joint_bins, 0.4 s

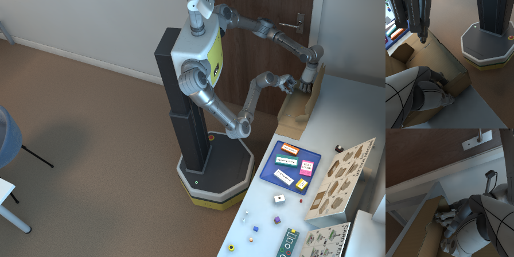R joints 30 4 -77 94 -14 -60 13, 483 196 888, 56 -9 -82, 28 96 9, 0, tips 16 38 134, 17 59 136, 7 47 80, -11 44 71. L joints 26 43 -38 90 65 -82 -72, 559 333 820, 9 35 -93, 24 90 36, 12, tips 22 -67 129, 28 -94 133, 5 -96 141, -17 -91 135. Torso joints 863. Base. Camera 621 -1324 2587, -29 54 -79, 94 29 -15

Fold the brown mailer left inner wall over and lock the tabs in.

157 93 108 65 114 142 183 0 129 133 128 128 127 128 128 128 128 128 128 128 128 128 128 128 128 128 128 0 128 128 128 128 128 128 128 128 128 128 127 128 128 128 128 128
